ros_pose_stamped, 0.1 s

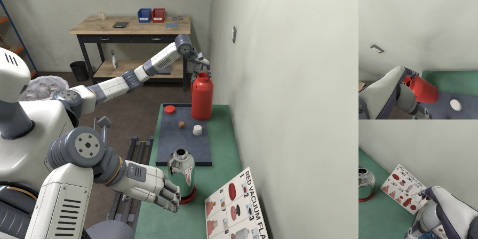R 406 -171 1252, 0 0 -100, 100 0 0, 96, tips 15 -12 123, 21 106 124, 4 106 125, -13 107 122, -28 104 102. L 629 533 1169, 0 -1 -100, -85 -52 1, 96, tips 15 11 123, 24 -103 125, 6 -105 125, -10 -40 66, -21 -39 60. Base. Camera 469 -429 1716, 3 76 -65, 100 -5 -2
right_pose: {position: {x: 0.4056, y: -0.1714, z: 1.2524}, orientation: {x: -0.707, y: -0.707, z: 0.000, w: 0.000}}
right_gripper: {position: 0.0960}
right_thumb: {thumb_x: 0.0150, thumb_y: -0.0120, thumb_z: 0.1231}
right_index: {index_x: 0.0211, index_y: 0.1056, index_z: 0.1242}
right_middle: {middle_x: 0.0040, middle_y: 0.1063, middle_z: 0.1253}
right_ring: {ring_x: -0.0125, ring_y: 0.1067, ring_z: 0.1216}
right_little: {little_x: -0.0281, little_y: 0.1044, little_z: 0.1022}
left_pose: {position: {x: 0.6285, y: 0.5334, z: 1.1685}, orientation: {x: 0.873, y: -0.488, z: 0.000, w: 0.006}}
left_gripper: {position: 0.0960}
left_thumb: {thumb_x: 0.0148, thumb_y: 0.0111, thumb_z: 0.1233}
left_index: {index_x: 0.0237, index_y: -0.1034, index_z: 0.1251}
left_middle: {middle_x: 0.0063, middle_y: -0.1055, middle_z: 0.1254}
left_ring: {ring_x: -0.0098, ring_y: -0.0398, ring_z: 0.0664}
left_little: {little_x: -0.0213, little_y: -0.0390, little_z: 0.0600}
base: {forward: 0.0000, left: 0.0000, turn_left: 0.000}

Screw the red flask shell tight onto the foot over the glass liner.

right_pose: {position: {x: 0.4057, y: -0.1714, z: 1.2524}, orientation: {x: -0.707, y: -0.707, z: 0.000, w: 0.000}}
left_pose: {position: {x: 0.6467, y: 0.5908, z: 1.1635}, orientation: {x: 0.916, y: -0.402, z: -0.001, w: 0.000}}
left_thumb: {thumb_x: 0.0155, thumb_y: 0.0112, thumb_z: 0.1230}
left_index: {index_x: 0.0238, index_y: -0.1052, index_z: 0.1244}
left_middle: {middle_x: 0.0062, middle_y: -0.1057, middle_z: 0.1253}
left_ring: {ring_x: -0.0099, ring_y: -0.0400, ring_z: 0.0658}
left_little: {little_x: -0.0209, little_y: -0.0397, little_z: 0.0595}
